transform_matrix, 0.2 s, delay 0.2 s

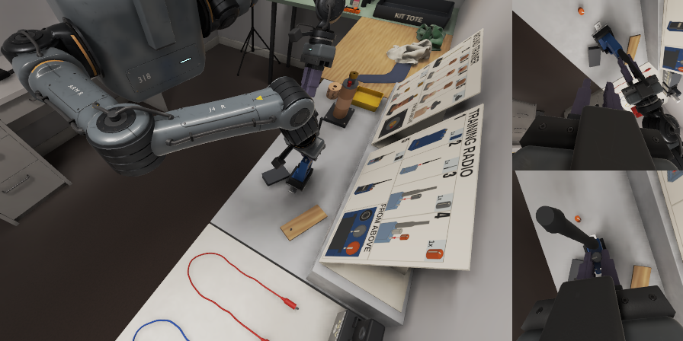R 504 168 152, -3 49 -87, 100 7 0, 15. L 403 262 274, 17 -40 -90, 83 -43 35, 24. Base. Camera 717 -269 673, -43 43 -80, 71 71 0
right matrix: -0.063 0.997 -0.033 0.504 0.870 0.071 0.489 0.168 0.490 0.002 -0.872 0.152; gripper: 0.015
left matrix: 0.532 0.829 0.175 0.403 0.807 -0.432 -0.403 0.262 -0.259 0.355 -0.898 0.274; gripper: 0.024
base: 0.000 0.000 0.000

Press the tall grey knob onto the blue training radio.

right matrix: -0.062 0.998 -0.034 0.505 0.869 0.070 0.489 0.168 0.490 0.001 -0.872 0.151; gripper: 0.026
left matrix: 0.531 0.829 0.174 0.403 0.807 -0.432 -0.403 0.262 -0.259 0.355 -0.898 0.274
